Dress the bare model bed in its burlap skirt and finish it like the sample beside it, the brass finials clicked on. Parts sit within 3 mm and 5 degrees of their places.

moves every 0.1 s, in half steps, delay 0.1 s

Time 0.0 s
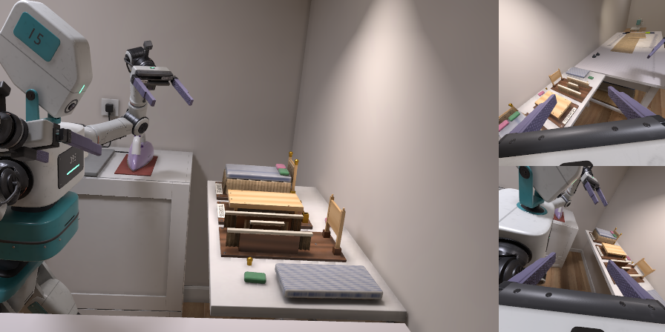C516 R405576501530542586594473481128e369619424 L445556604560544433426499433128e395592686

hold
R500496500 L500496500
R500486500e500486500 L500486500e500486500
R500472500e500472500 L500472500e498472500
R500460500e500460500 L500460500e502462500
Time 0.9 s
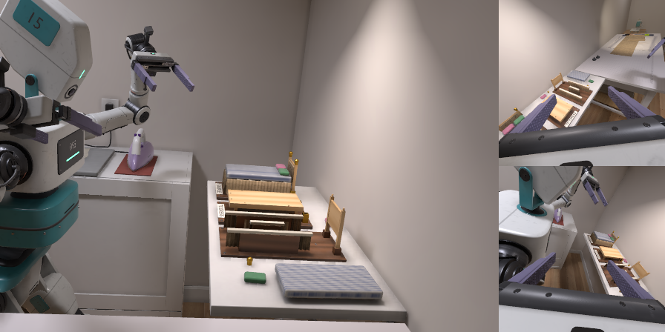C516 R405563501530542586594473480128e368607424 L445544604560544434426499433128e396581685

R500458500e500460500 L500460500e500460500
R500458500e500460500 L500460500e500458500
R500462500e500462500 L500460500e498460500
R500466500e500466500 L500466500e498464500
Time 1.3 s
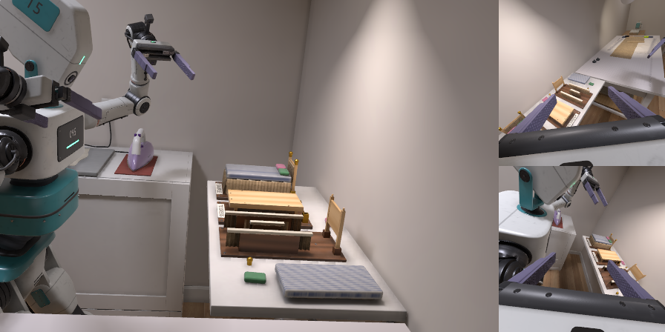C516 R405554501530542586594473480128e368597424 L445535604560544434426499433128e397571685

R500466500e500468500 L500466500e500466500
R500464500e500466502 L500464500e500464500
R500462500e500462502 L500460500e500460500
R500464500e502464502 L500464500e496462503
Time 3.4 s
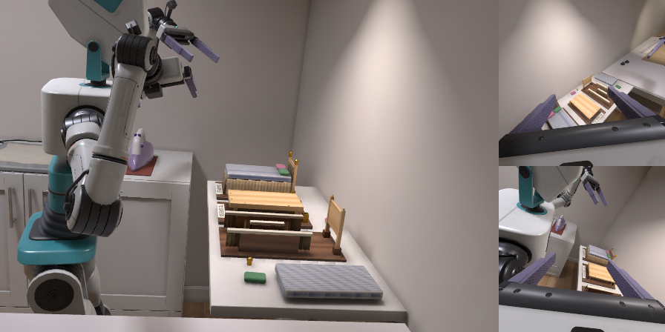C516 R455542526505542591596474507128e437584441 L465522636576544452447499415128e395557700

R495498494 L495498494 B505500493
B509500476
B519499461
L510502501 B529498449
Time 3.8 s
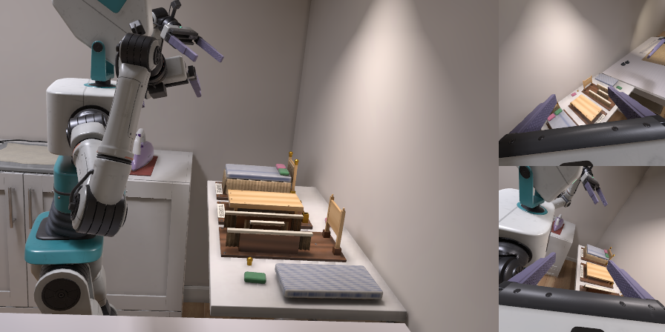C516 R456541524509542590596473503128e441584442 L470522633575544450444500417128e401557702

R504502500 B535498439
B538498433
R498500498 B539498430
B538498431
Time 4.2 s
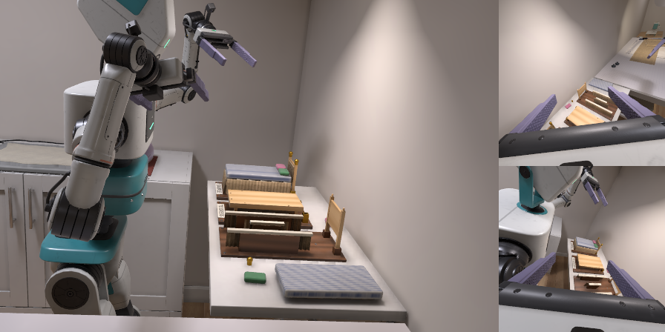C516 R462541514526542587595473485128e431584436 L497522618563544436429499429128e439557699

B535498436
B530498445
B523499457
B515499472
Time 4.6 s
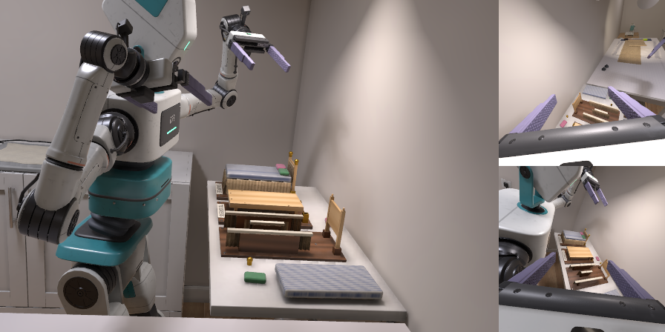C516 R466542503541542581591474468128e421584432 L520522599550544426417499444128e479557689

R499498503 B507500487
L495500504
hold
hold
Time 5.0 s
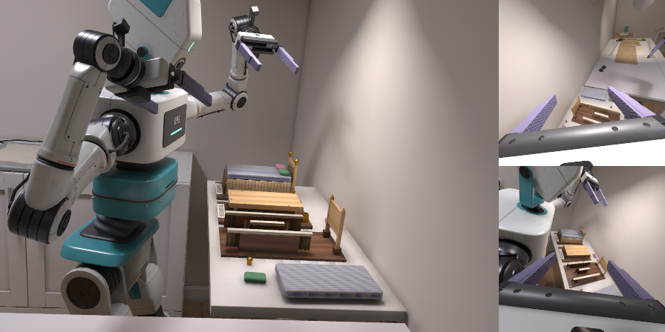C516 R466541501544542579590473464128e417584432 L523522596548544424416499447128e489557684

hold
hold
hold
E501501
E514513
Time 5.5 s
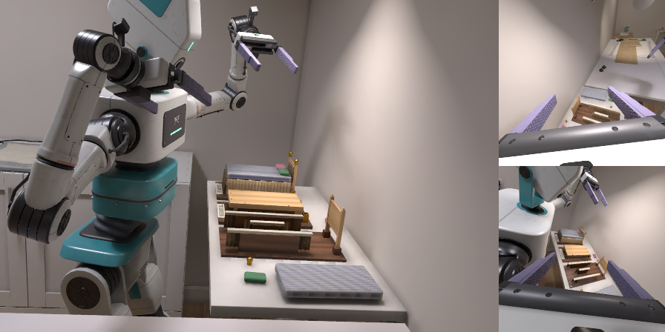C516 R466541501544542579590473464128e417584432 L523522596548544424416499446128e489557685

E540536
E566560
E577571
E565560
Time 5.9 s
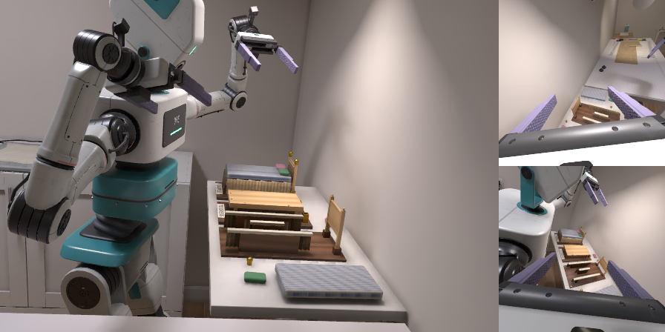C516 R466541501544542579590473464128e417584432 L523522596548544424416499446128e489557685

hold
hold
hold
hold
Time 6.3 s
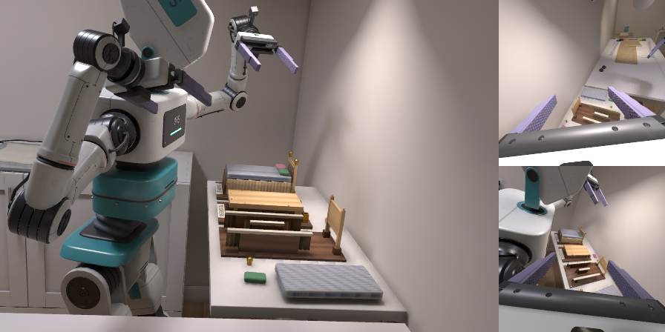C516 R466541501544542579590473464128e417584432 L523522596548544424416499446128e489557685

hold
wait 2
R516516504506500502460
R536536509512500508460
R560558515526504520460
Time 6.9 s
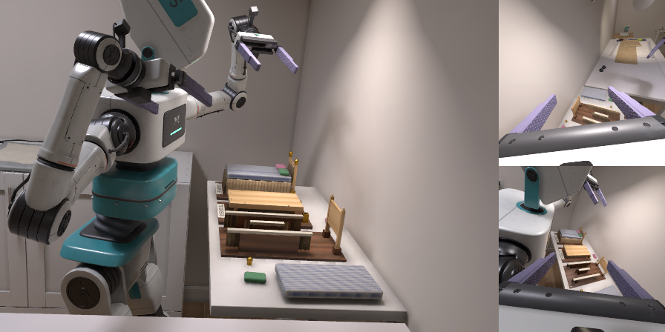C516 R467543501544541580590475464128e418586432 L523522596548544424416499446128e489557685

R578574523538512531500
R586582527545522545460
R588586531543526555460
R588590533535528560460
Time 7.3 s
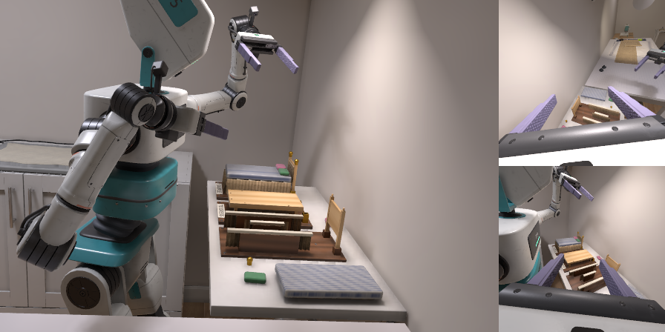C516 R483558506542529586589506454080e417602439 L523522596548544424416499446128e489557685

R586590535525528560477e474474488
R579584537511526554500
R571576537499524546500
R556562533492520534500
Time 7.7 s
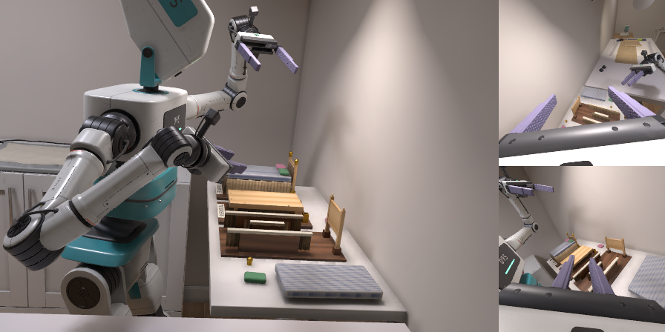C516 R501577514546532583566550444037e412598437 L523522596548544424416499446128e489557685

R536544522490516520500
R520530508490512510500e528490498
R518522510490510506500e562594523
R522518516490508506500e574590527
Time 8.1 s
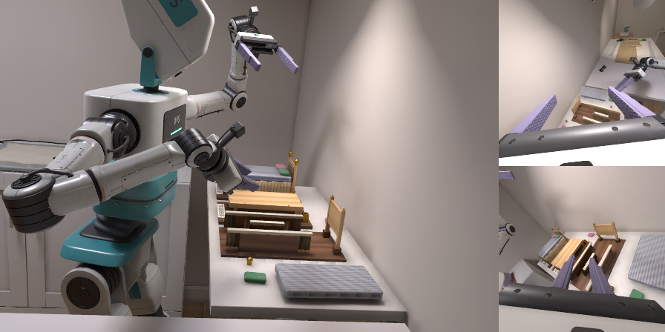C516 R510588519548545575549557434037e417582431 L523522596548544424416499446128e489557685

R522520516490508508500e558534515
R518522514490508508500e544510509
R516520514490508506500e544512511
R518522516490510506500e550516517
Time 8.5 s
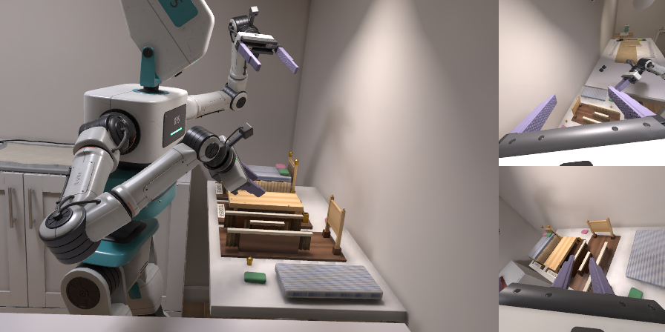C516 R514592522549553569542555428037e430594435 L523522596548544424416499446128e489557685

R524536534478516508500e584514525
R529546554464522506500e631508548
R529546566458528503500e659504578
R517544574454532499500
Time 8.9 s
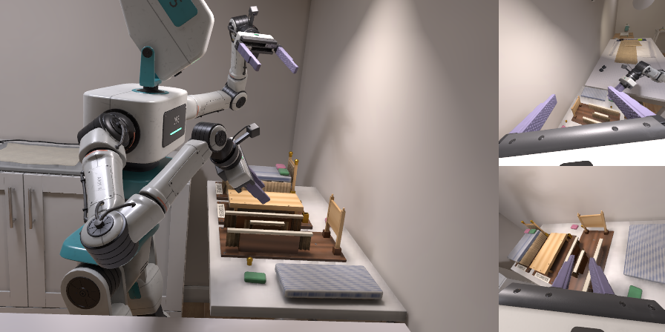C516 R519600530553566553530544415037e450597442 L523522595548544424416500446128e489557685

R505542574452530493500
R503546562458522487500e614466612
R507558542466512484500e565464571
R512560520478504488500e528474532
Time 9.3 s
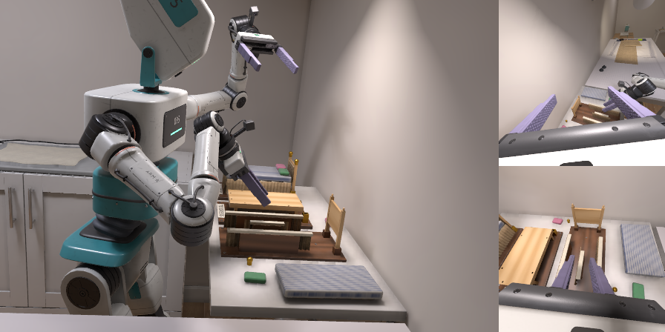C516 R522609545564575517512511401037e482593467 L523522596548544424416499446128e489557685

R514552508486500492500e512482508
R510532502e504488500
hold
hold
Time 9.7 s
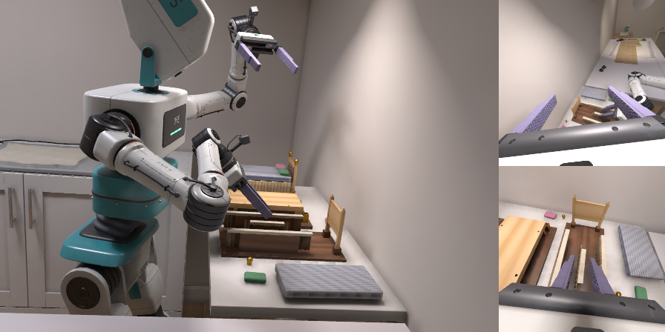C516 R525620548570572506511498401037e486589471 L523522596548544424416499446128e489557685

hold
hold
R504510500
R508520500500502502500e500494494
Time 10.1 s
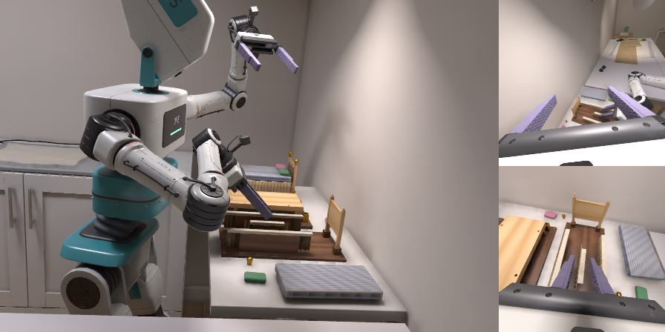C516 R525620548569572506511498401037e486589471 L523522596548544424416499446128e489557685

R508524500e502488494
R508522500e500492494
R504514498e498498494
R502504498
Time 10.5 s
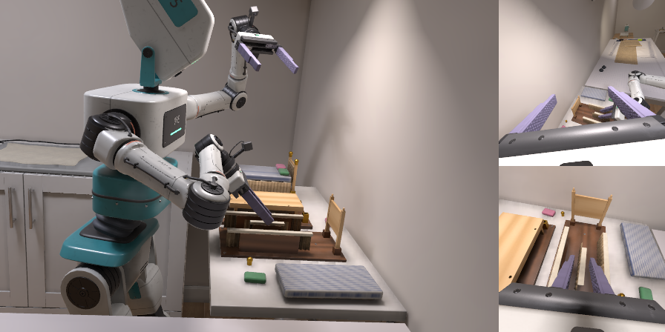C516 R526625548569572506510498401037e486587470 L523522596548544424416499446128e489557685

hold
R500500500500500500464
hold
hold
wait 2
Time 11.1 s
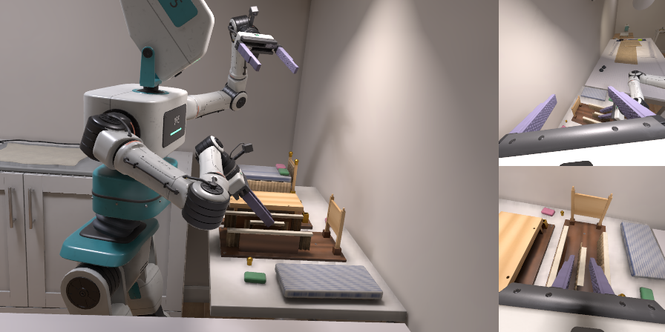C516 R526625548569572506510498401033e486587470 L523522596548544424416499446128e489557685

hold
hold
hold
R500478500e508472500
R500454500e514448498
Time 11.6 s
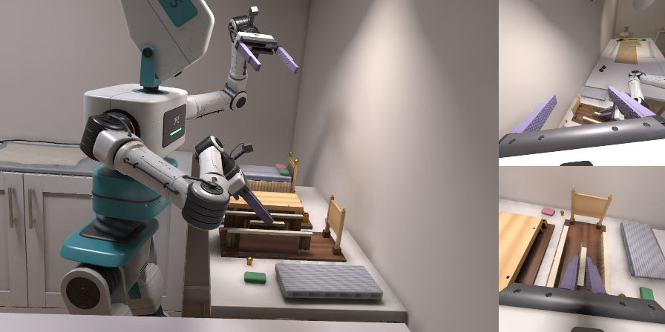C516 R526625548569572506510498401019e486587470 L523522596548544424416499446128e489557685

R500432502e518424502
R500420504500496500500e512420498
R494416518500480500500e500434486
R484422534500462500500
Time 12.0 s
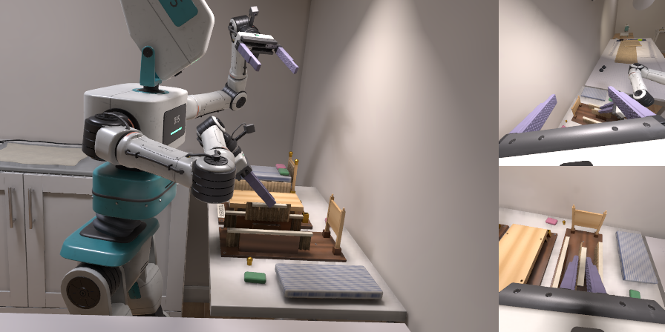C516 R526609549569572508513498401019e489573470 L523522596548544424416499446128e489557685

R471436560502444500500
R459450585502432502500
R451466595500426500500
R447482597502424500500
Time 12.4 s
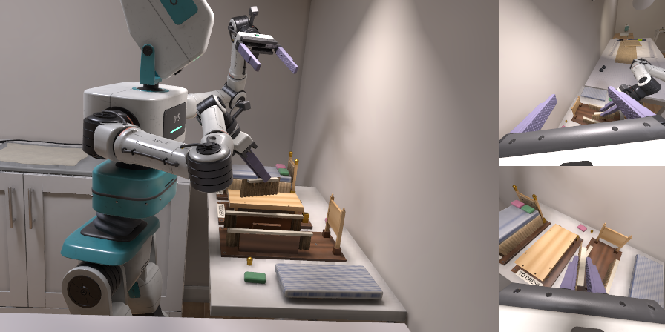C516 R519596563558573536554499416019e487565466 L523522596548544424416499446128e488557685

R443500595502422500500
R441512593502422500500
R437526591502422502500
R437538585500424502500
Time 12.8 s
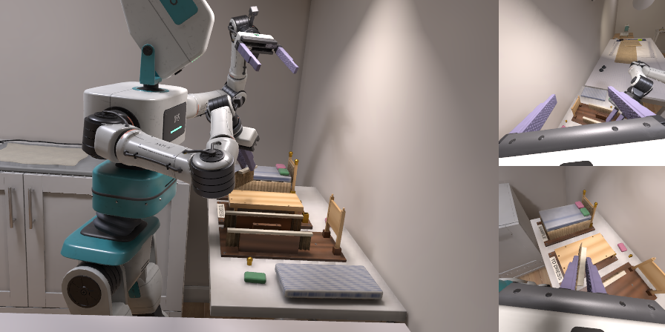C516 R506597584528572563591499460019e488569469 L523522596548544424416499446128e488557685

R445554571500432500500
R453564555502442500500
R470566530502462500500
R488562510500484498500
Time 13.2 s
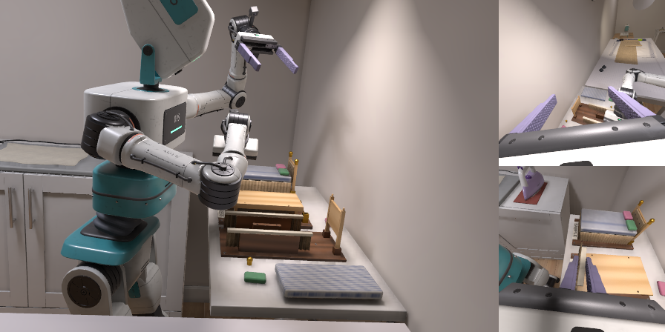C516 R495609598495572569600501506019e492579479 L523522596548544424416499446128e488557685

R498554500500494498500
R500544498
R502526500
R502510500
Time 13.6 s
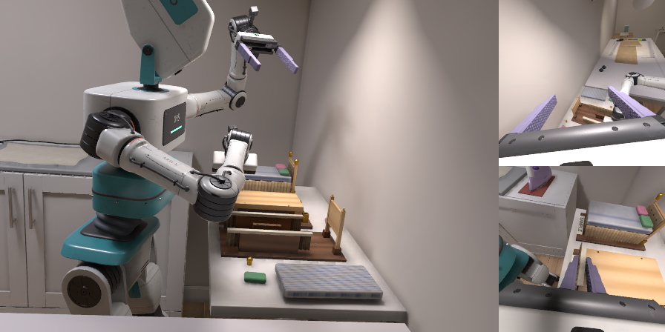C516 R494620598492572569599500511019e490586479 L523522596548544424416499446128e488557685

hold
hold
hold
R506500500
R510502500500502502500
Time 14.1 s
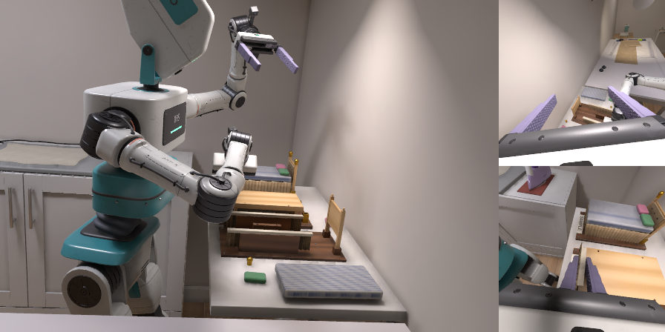C516 R495620598493572569599500511019e490587479 L523522596548544424416499446128e488557685

R508506500
R502512500
R502516500
R502516500
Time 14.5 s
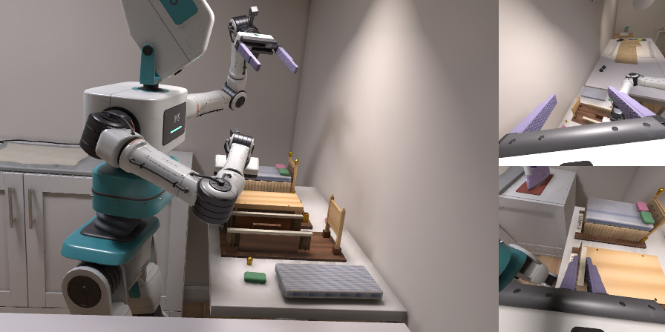C516 R496622598492572569599501510019e490588479 L523522596548544424416499446128e488557685

R502512500
R502508500
hold
R502504498
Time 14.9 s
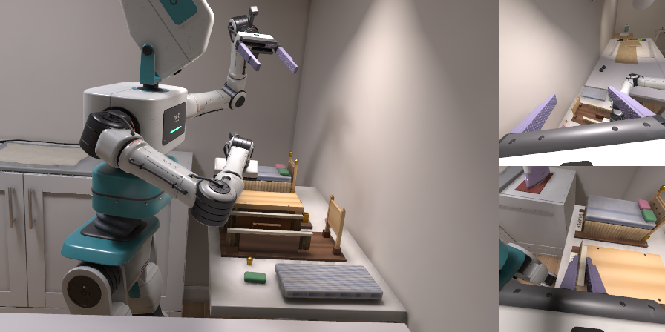C516 R496624599493572569599501510019e489589479 L523522596548544424416499446128e488557685

hold
hold
hold
R502502498500500500514
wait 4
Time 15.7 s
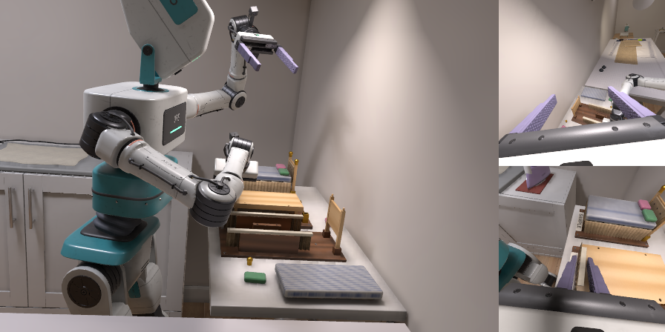C516 R496624598492572569599501510032e489589479 L523522596548544424416499446128e488557685

hold
hold
hold
R504482492 L502518486502508502460
R506460480500504500468 L502540468508518504460
